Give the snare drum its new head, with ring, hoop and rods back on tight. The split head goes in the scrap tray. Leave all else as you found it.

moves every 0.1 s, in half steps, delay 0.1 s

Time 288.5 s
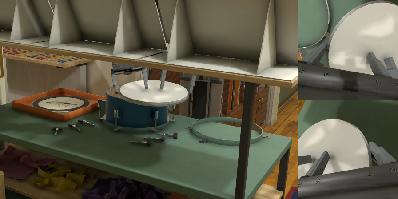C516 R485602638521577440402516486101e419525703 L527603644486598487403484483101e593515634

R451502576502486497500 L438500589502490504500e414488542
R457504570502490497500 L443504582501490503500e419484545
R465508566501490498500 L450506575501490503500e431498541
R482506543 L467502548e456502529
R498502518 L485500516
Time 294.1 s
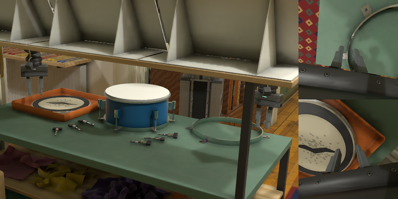C516 R380626700500600499403500475036e402527749 L607630621493599488413500550024e662526638

R503500499
hold
hold
hold
R501500498
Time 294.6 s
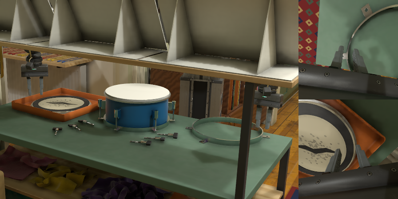C516 R380626700500600499403500475036e402527749 L607630621493599488413500550024e662526638

R501518498
R499550497
R497560498
R498544499
R500524500500500500500
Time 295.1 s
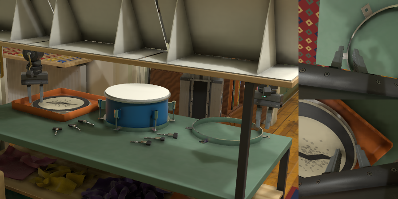C516 R380636699500600500403500475036e402531745 L607630621493599488413500550024e662526638

hold
hold
hold
hold
R498504499500500500464
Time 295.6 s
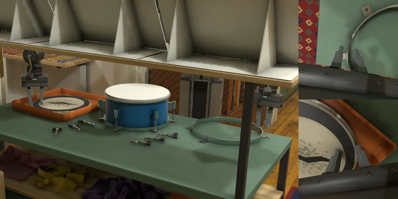C516 R380637699500600500403500475036e403532744 L608630621493599488413500550024e662526638

hold
hold
hold
hold
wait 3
R500488500
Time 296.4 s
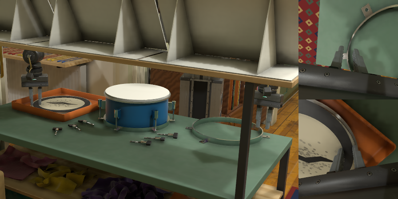C516 R380637699500600500403500475022e403532744 L608630621493599488413500550024e662526638

R500470500
R499460502
R499460502
R500474500
hold
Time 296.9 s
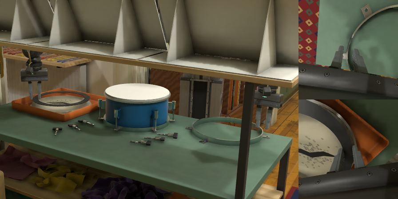C516 R380630699500600500403500475022e402529747 L607630621493599488413500550024e662526638

R501500498
hold
hold
hold
R501498503
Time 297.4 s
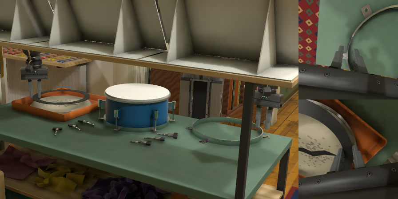C516 R380629699500600500403500475022e402529747 L607630621493599488413500550024e662526638

hold
hold
hold
R530466491
R559434478
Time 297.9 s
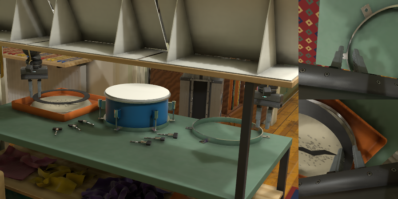C516 R380628699500600500403500475022e402528748 L607630621493599488413500550024e662526638

R571420472
R574418467
R576428463
R580442461e504466472
R587462456e508460455
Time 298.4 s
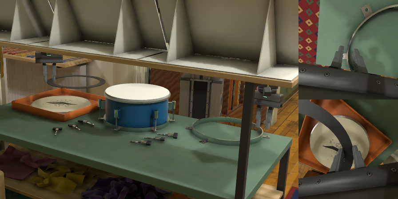C516 R400608690499600499403499475022e402522749 L608630621493599488413500550024e662526638

R593478455
R598490454
R602496452
R602500452e526474419
R602500452e531474415 Le497496498
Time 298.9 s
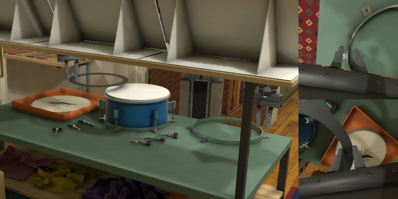C516 R426604678499600500403499475022e405516734 L608630621493599488413500550024e662526638

R603498450e537480412
R602500452
R596500454
R588500459
R578504464
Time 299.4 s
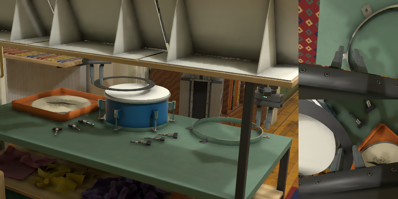C516 R453604665500600500403500475022e416511710 L608630621493599488413500550024e661525638

R564506470
R538502482
hold
R500500500
hold
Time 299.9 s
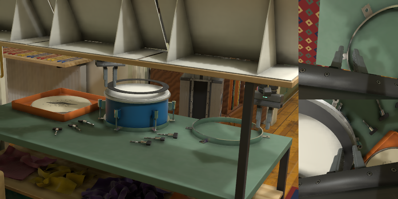C516 R464605660500600500403500475022e424512698 L608630621493599488413500550024e661525637

hold
hold
R500510500
R499522502
R497524501
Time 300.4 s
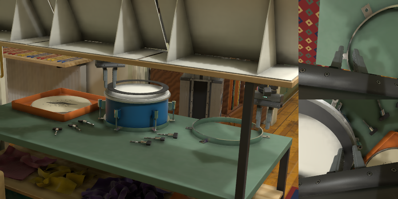C516 R464606660500600500403500475022e424513698 L608630621493599488413500550024e661525638

R499518502
R500510500
hold
hold
hold
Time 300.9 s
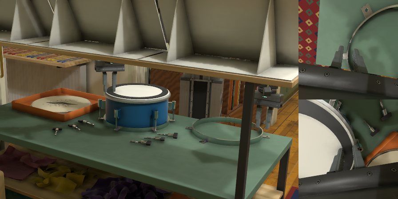C516 R464610660500600500403500475022e424515698 L608630621493599488413500550024e661525637

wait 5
R499502502500500500512
hold
hold
R500502500
hold
hold
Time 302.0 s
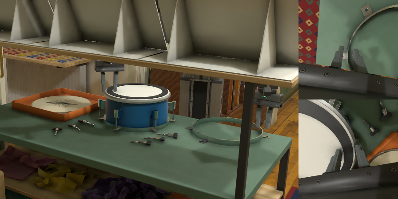C516 R464610660500600500403500475034e424515698 L608630621493599488413500550024e661525638

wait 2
R500480500500500500490
R508460498500504500500e504468500
R550462496497514501500e524472477
R594476494496524502500e553480446
R617488492496528502500e576474430
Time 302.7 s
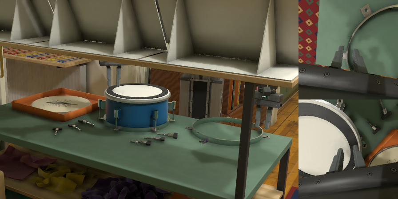C516 R471603660500600499402500482024e426511696 L607630621493599488413500550024e661525637

R621492490496530502500e590472427
R618494490494532501500e596482431 L501502498
R617496492494532501500
R617498492494530501500
R617500492494530501500
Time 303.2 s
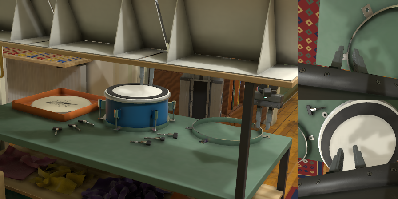C516 R503601657497600495401497511024e450506677 L608630620493599488413500550024e661525638

R617506492494530498500e620486458
R611514493494528498500e619488467 L500502500
R600530493494526501500
R589550495496524500500
R577572495494520498500
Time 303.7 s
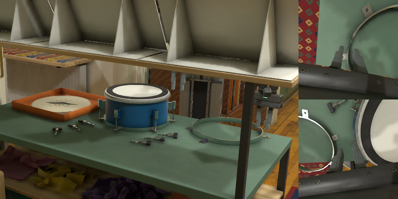C516 R533606655494599491407498536024e481507666 L608631621493599488413500550024e661526637

R565588494494516498500
R563598495496516500500
R555594495496514500500
R533558497497508498500
R509520501
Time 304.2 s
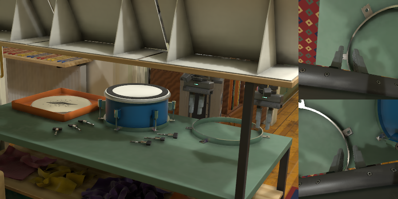C516 R550630654493599488413500550024e503528663 L608631620493599488413500550024e661526637

R497502501
R497500501500500500500 L497500501
hold
hold
R498528499 L500528500
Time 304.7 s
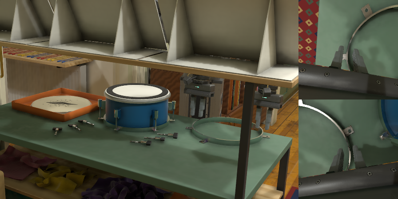C516 R551631654493599488414500551024e504530663 L607631620493599488413500550024e661526637

R496552500 L497552501e499552502
R497540501 L497542501
R498514499
L500500500
hold
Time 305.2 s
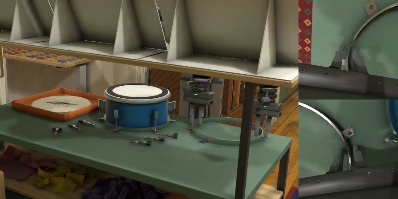C516 R550638653493599488414500551024e505536664 L607638620493599488413500550024e661533638

hold
hold
L498500499
hold
hold
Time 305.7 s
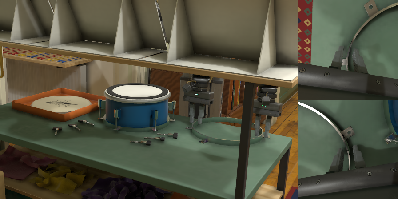C516 R550638653493599488414500551024e504536664 L607638620493599488413500550024e661533638

hold
R500500500500500500476 L499500502500500500476
hold
L500500500
hold
hold
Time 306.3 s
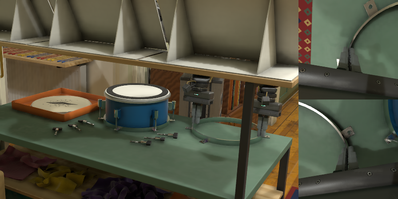C516 R550638653493599488414500551004e505536664 L607638620493599488414500550004e661533638

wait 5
R502500501
hold
hold
R502474501 L498474499
R502454501 L498454499
R502464501 L499464502
L498486503
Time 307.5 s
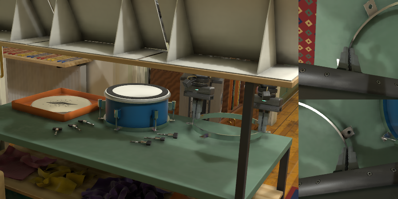C516 R550633653493599488414500551004e504532664 L607633620493599488414500551004e662530638

hold
hold
R491458513500498500500 L490458515
R482416529500496500500 L481416533502496501500
R471400534501494498500 L471400541502494501500e489434498
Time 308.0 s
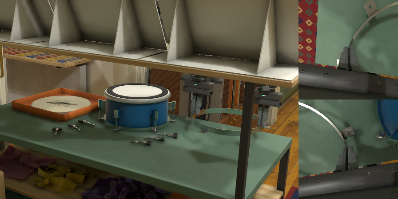C516 R549626655493599488414500551004e503529663 L606626622493599488414500550004e662527638

R461404535501494498500e456408505 L463404543502494501500
R447418530501494498500e450406511 L451416540502494501500
R434432524503492499500e434424514 L437430536502494501500
R420454520504492498500 L425454535503492499500
R408470517504492498500 L413470532503492499500
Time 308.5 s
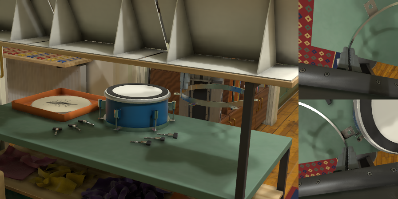C516 R535605663494599488411500546004e490507665 L594605633494599489411500546004e654511636

R399484513503492499500 L401484532503492499500
R394494513503490499500 L397492531502490501500
R394498513503490499500 L397496531502490501500
R396500514503492499500e389496547 L398498530502490501500
R397500512503492499500e393494555 L398498530502490501500
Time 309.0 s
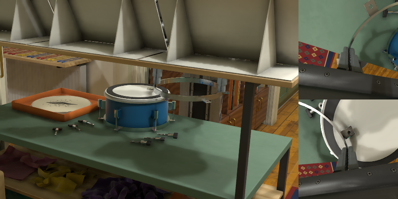C516 R508602666495599490408499539004e461504673 L568602641497600491408501539004e625507631

R394498513504490498500 L397498531503490502500
R394498513504490498500 L395496530501490503500e397498517
R396500514501492498500 L398498530501492503500e403498521
R398500515501492498500 L400498531501492503500
R400500515503492499500 L402498530502490501500
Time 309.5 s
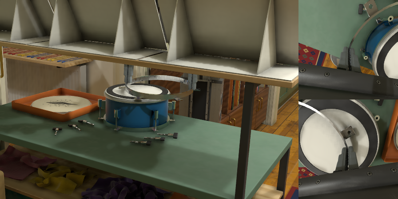C516 R479602669497600492405500532004e433504690 L541602649498600492405500532004e597508634

R408500514503492499500 L410500530502490501500
R418502514501492498500 L421502527501492503500
R453502510 L451500516
hold
R504498500 L501498498501498503500
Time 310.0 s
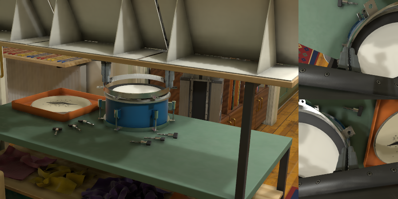C516 R459603673498600493404500527004e417508710 L522603655499600493404501527004e577510642

L504498498
hold
R502502501 L499502502
R504506500503498499500 L502506501
R506512499 L503512499
